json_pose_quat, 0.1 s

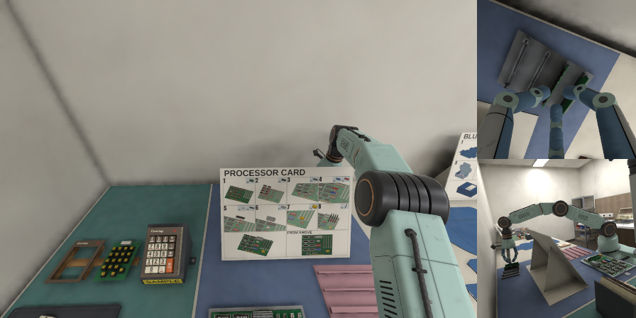R 638 -181 68, 9 -1 -100, -19 -98 -1, 22, tips 0 -19 147, 16 10 146, -17 9 146. Base. Camera 71 207 600, 83 -3 -56, -4 -100 0
{"arm": {"position": [0.638, -0.181, 0.068], "rotation": [0.001, 0.994, -0.095, 0.047], "gripper": 0.022, "thumb": [0.000, -0.019, 0.147], "index": [0.016, 0.010, 0.146], "middle": [-0.017, 0.009, 0.146]}, "base": [0.000, 0.000, 0.000]}

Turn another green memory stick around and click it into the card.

{"arm": {"position": [0.637, -0.180, 0.064], "rotation": [0.001, 0.994, -0.095, 0.048], "thumb": [0.000, -0.019, 0.146], "index": [0.016, 0.010, 0.147]}}
